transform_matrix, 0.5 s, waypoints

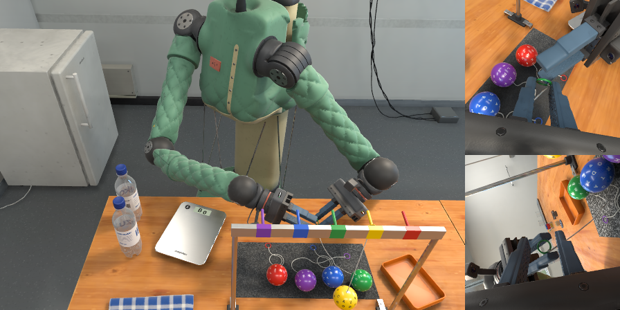R 487 618 174, -27 94 -19, -1 -20 -98, 34. L 461 636 171, 66 -38 -64, -50 -87 1, 19. Camera 1118 856 962, -59 -48 -65, -64 76 1
right matrix: 0.962 -0.014 -0.271 0.487 0.263 -0.197 0.944 0.618 -0.067 -0.980 -0.186 0.174; gripper: 0.034
left matrix: 0.560 -0.498 0.662 0.461 -0.317 -0.867 -0.384 0.636 0.766 0.005 -0.643 0.171; gripper: 0.019

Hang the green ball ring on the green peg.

right matrix: 0.960 0.105 -0.260 0.526 0.278 -0.236 0.931 0.566 0.037 -0.966 -0.256 0.183; gripper: 0.037
left matrix: 0.561 -0.482 0.672 0.461 -0.310 -0.876 -0.370 0.640 0.767 -0.001 -0.641 0.185; gripper: 0.015
